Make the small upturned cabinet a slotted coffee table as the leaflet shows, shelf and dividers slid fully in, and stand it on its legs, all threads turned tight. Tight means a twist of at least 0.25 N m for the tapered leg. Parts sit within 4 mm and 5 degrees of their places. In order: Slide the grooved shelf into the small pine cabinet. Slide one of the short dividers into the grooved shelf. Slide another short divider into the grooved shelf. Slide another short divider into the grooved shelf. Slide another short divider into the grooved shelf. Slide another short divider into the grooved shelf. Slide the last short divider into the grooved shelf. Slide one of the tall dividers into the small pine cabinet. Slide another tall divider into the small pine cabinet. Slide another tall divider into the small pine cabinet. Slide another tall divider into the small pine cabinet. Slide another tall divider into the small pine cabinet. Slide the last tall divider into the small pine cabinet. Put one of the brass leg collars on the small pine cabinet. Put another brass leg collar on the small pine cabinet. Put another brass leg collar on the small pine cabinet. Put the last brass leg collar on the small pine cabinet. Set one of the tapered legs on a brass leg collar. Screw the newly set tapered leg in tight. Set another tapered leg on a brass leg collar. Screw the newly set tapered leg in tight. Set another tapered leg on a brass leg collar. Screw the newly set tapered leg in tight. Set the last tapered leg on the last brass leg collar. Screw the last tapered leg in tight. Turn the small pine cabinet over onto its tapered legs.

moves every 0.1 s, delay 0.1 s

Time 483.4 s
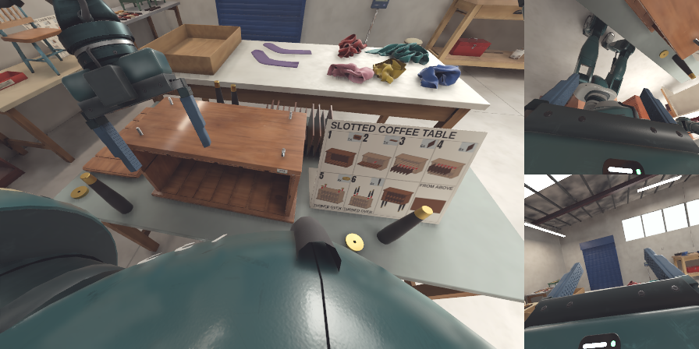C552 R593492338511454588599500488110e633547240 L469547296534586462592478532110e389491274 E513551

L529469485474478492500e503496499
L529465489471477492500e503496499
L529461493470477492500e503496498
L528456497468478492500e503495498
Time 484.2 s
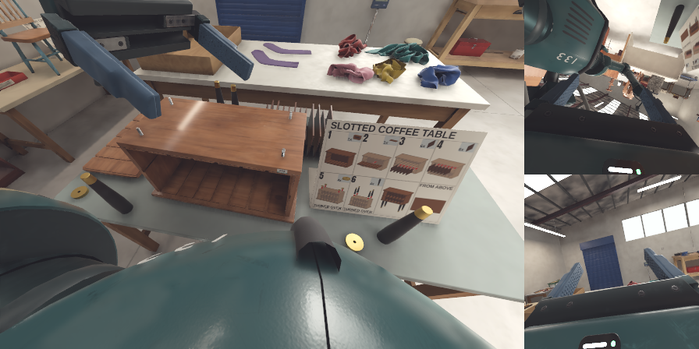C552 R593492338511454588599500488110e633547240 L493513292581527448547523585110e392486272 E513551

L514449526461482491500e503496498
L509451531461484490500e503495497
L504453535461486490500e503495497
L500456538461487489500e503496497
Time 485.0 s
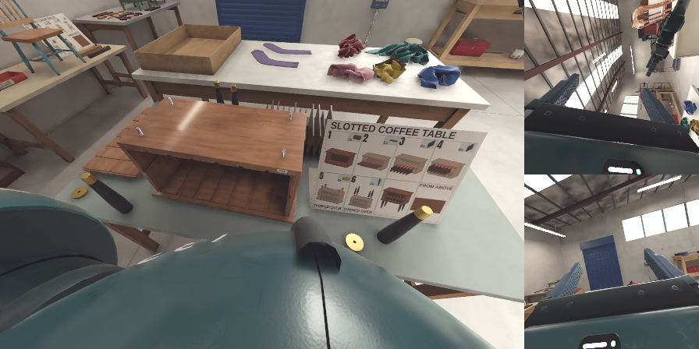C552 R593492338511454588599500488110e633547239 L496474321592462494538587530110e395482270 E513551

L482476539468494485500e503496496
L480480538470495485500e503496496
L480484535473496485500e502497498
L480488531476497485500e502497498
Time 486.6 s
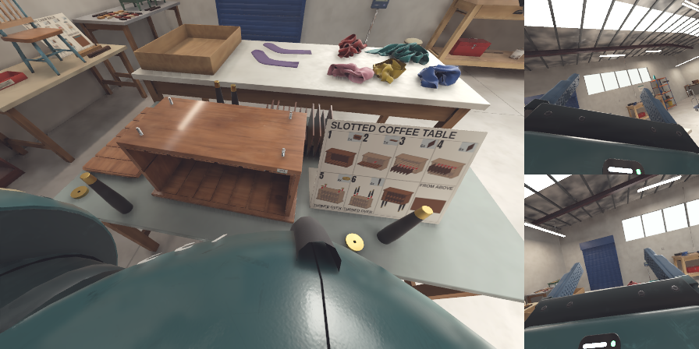C552 R593491338511454588599500488110e633547240 L474459357559440554581544461110e398478267 E513551

L488505504491498500500e485511492
L482507505487497499500e485510487
L478510507483496499500
L476511507482496498500
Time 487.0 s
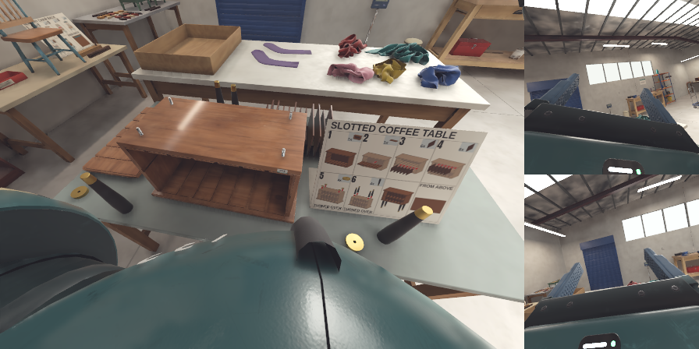C552 R593492338511454588599500488110e633547239 L467463359556452567583536457110e392482261 E513551

L475513505482497497500
L475515504481498497500
L475516503481499496500
L476517501481499495500
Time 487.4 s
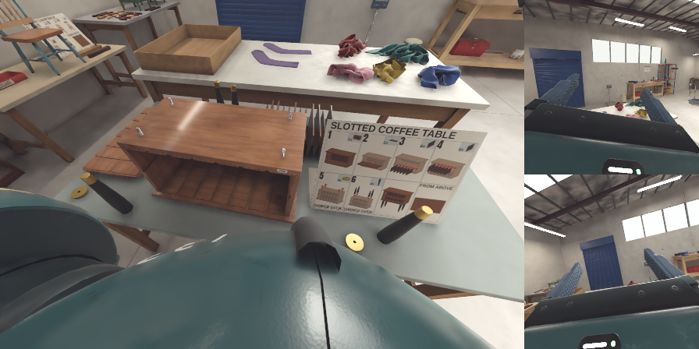C551 R593492338511454588599500488110e633547239 L456469361552470580585519452110e388485253 E513551

L476519500481500495500
L479520498482501494500
L480521498483501493500
L483522497483503493500
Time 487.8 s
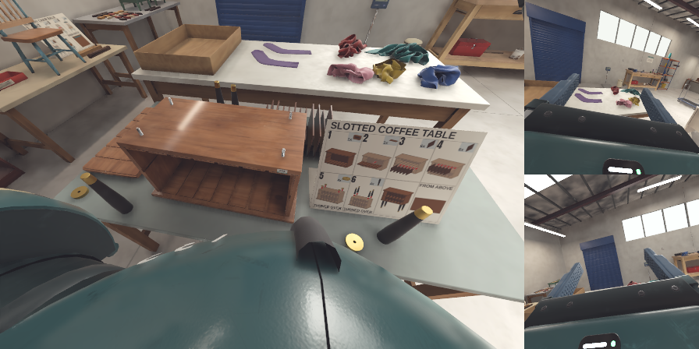C552 R593492338511454588599500488110e634547239 L446477360551488585586497448110e383492248 E513551

L484522496483504493500
R499500500 L486523497483505493500
L489524497483506493500e486529506
L492526497484507493500e486533511
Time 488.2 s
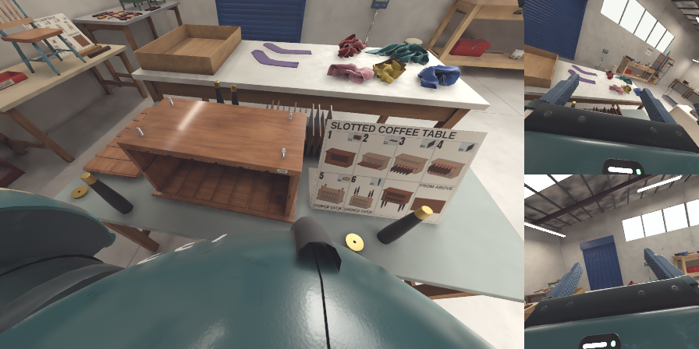C551 R593492338511454588599500488110e633547240 L440487358557503582580475446110e376504248 E513551

L494526499484508493500e488532513
L497526500485509493500e490533518
L500528502485510493500e492533520
L502531506486511493500
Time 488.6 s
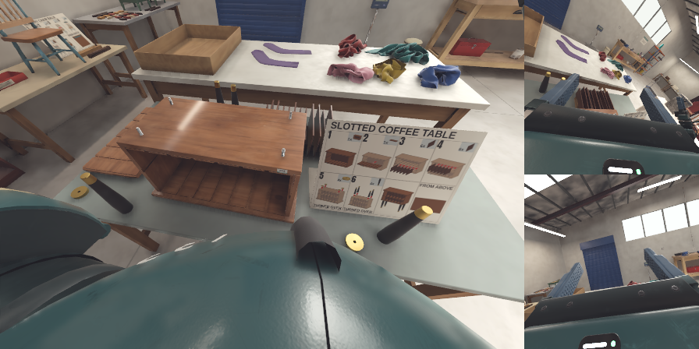C552 R593492338511454588599500488110e633547240 L438499358568514572569454444110e371518256 E513551

L505533509487511493500
L509536513487512493500
L513540517487512494500
L516542521488511494500e513554545
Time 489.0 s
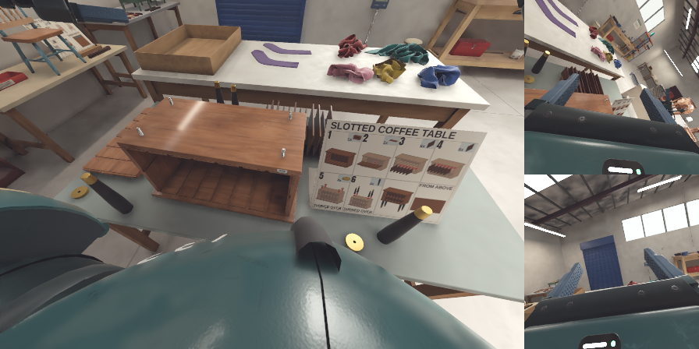C551 R593492338511454588599500488110e633547240 L442514364582519555553436444110e372534270 E513551

L517539521490509495500e518550541
L516531516493507496500
L512521511495504498500
L506510506
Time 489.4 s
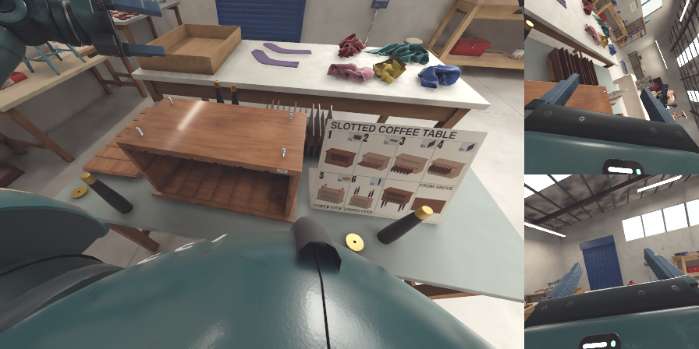C552 R593492338511454588599500488110e633547240 L448528371588520543543427447110e379549283 E513551

hold
L499500500500500500500
hold
hold
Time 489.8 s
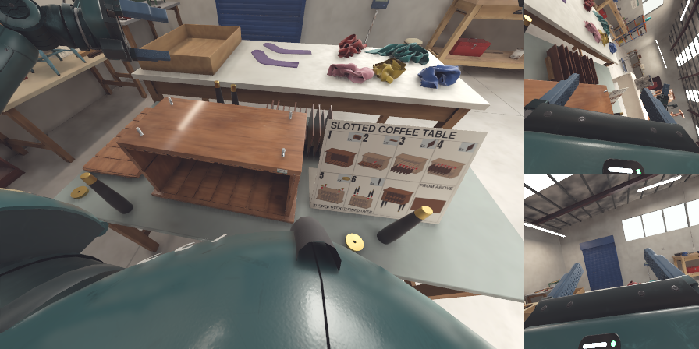C552 R593492338511454588599500488110e633547240 L448528372588520542542427447110e379550284 E513551

hold
B500501500
B499503499
B498506497
B497508496
B496510496
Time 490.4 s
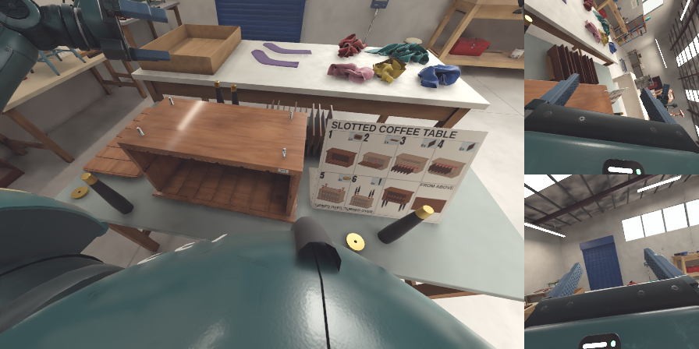C552 R593492338511454588599500488110e633547239 L448528372588520543542427447110e379550284 E513551

B495512495
B495515493
B494517492
B493519492
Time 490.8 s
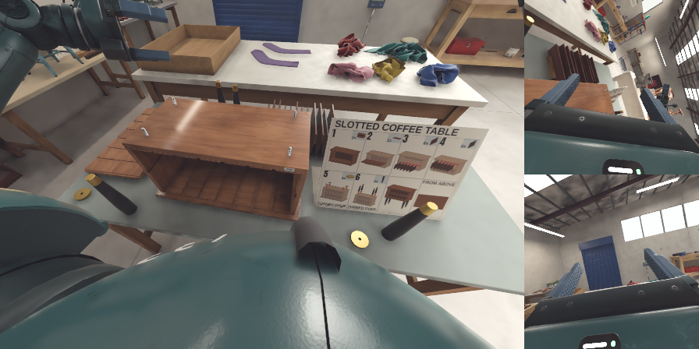C551 R593492338511454588599500488110e632547239 L448528372588520543542427447110e378550284 E513551

B493520491
B492522490
B491524489
B490527489
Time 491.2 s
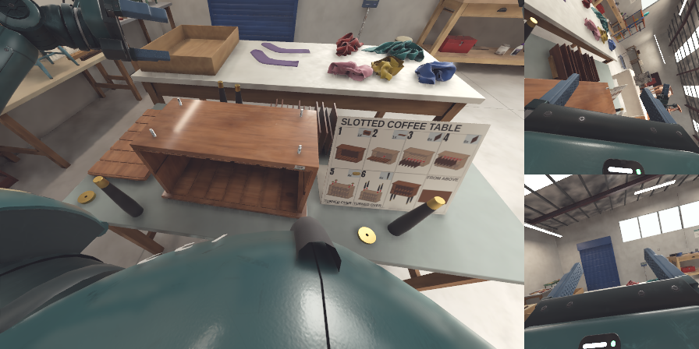C552 R593492338511454588599500488110e632547239 L448528372588520543542427447110e378550284 E513551

B490528488
L500500500 B490530487
B489531486
B489533486
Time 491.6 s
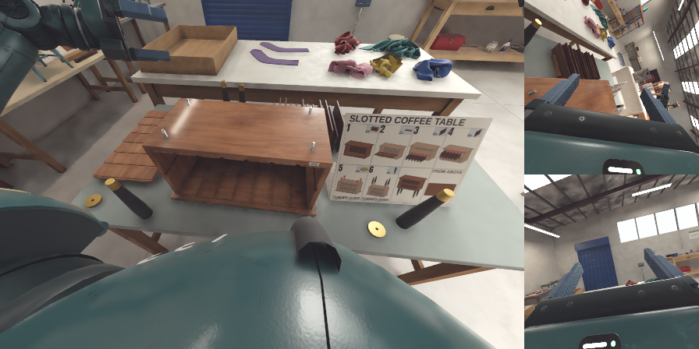C552 R593492338511454588599500488110e632547239 L448528372588520543542427447110e378550284 E513551

B488534485
B488535484
B487536484
B487537484
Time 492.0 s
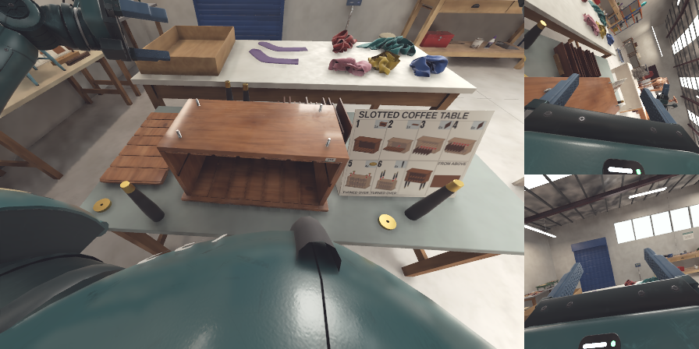C552 R593492338511454588599500488110e631547238 L448528372588520543542427447110e377550284 E513551

B487538483
B486539483
B486540483
B486540482
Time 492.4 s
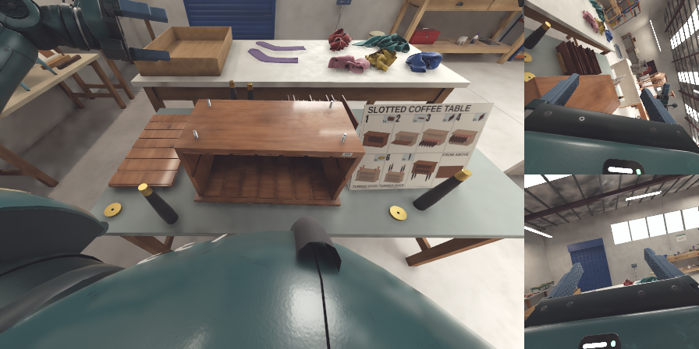C552 R593492338511454588599500488110e631547238 L448528372588520543542427447110e377550284 E513551

B486540482
B486540482
B486541482
B486541482
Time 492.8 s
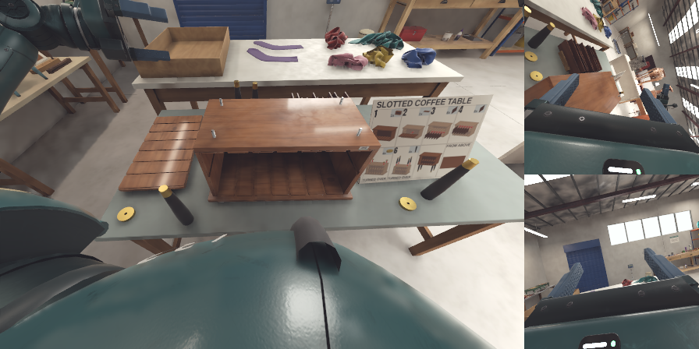C551 R593492338511454588599500488110e631547238 L448528372588520543542427447110e377550284 E513551

B486540483
B486540483
B486540482
B486539483
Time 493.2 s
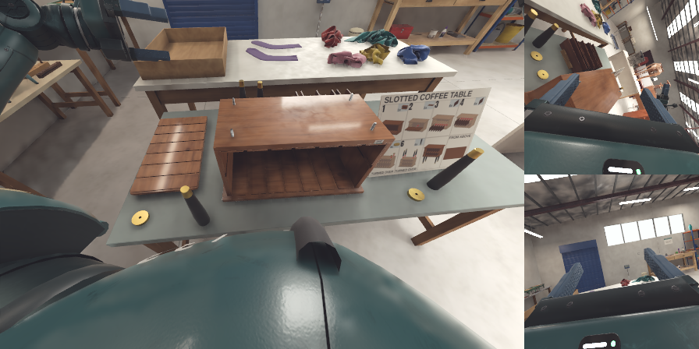C552 R593492338511454588599500488110e631547238 L448528372588520543542427447110e377550284 E513551

B486538483
B487537484
B488537484
B488535484
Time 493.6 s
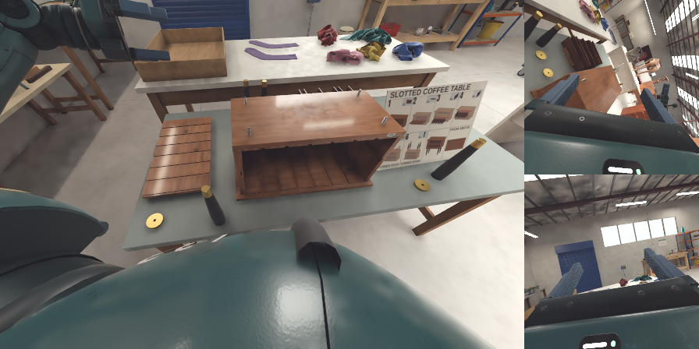C551 R593492338511454588599500488110e631547239 L448528372588520543542427447110e377550284 E513551

B488534485
B488533486
B489532486
B489530486
